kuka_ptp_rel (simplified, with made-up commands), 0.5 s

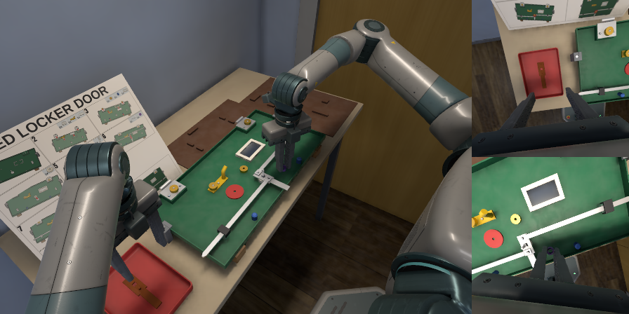R joints 105 27 -94 116 -76 86 -68, 498 -69 39, -1 0 -100, -40 -91 0, 17. L joints 122 63 -104 108 108 -100 49, 525 399 128, 0 0 -100, 9 -100 0, 80. Torso joints 548. Camera 166 491 686, 50 -53 -69, -76 -65 -5

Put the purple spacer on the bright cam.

R: PTP_REL {A1 0.29, A2 -7.35, A3 2.04, A4 -9.75, A5 1.09, A6 2.53, A7 -17.52}
R: GRIP(0.2)
L: PTP_REL {A1 0.01, A2 -0.07, A3 0.01, A4 0.06, A5 0.01, A6 0.00, A7 0.12}
